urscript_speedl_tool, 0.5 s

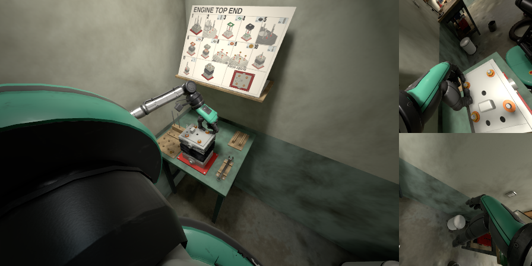R 577 148 -108, 0 100 0, 68 0 73, 96, tips 15 -12 123, 21 106 124, 4 106 125, -13 107 122, -28 104 102. L 37 456 455, 1 100 0, -88 0 48, 10, tips 17 -29 106, 17 -65 108, 6 -44 73, -10 -41 65, -22 -40 58. Base. Head 43 45. Camera 641, 0 71 70, 100 1 0

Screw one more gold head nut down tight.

speedl(in_tool([0.000, 0.000, 0.000, 0.00, 0.00, 0.00]), a=5) # right
rq_move(0) # right
set_thumb([0.000, 0.000, 0.000]) # right
set_index([0.000, 0.000, 0.000]) # right
set_middle([0.000, 0.000, 0.000]) # right
set_ring([0.000, 0.000, 0.000]) # right
set_little([0.000, 0.000, 0.000]) # right
speedl(in_tool([-0.001, 0.003, 0.001, -0.01, 0.00, -0.78]), a=5) # left
rq_move(228) # left
set_thumb([0.000, 0.000, 0.000]) # left
set_index([0.000, 0.000, 0.000]) # left
set_middle([0.000, 0.000, 0.000]) # left
set_ring([0.000, 0.000, 0.000]) # left
set_little([0.001, 0.000, 0.003]) # left
set_base([0.000, 0.000, 0.000])
set_head([0.00, 0.00])
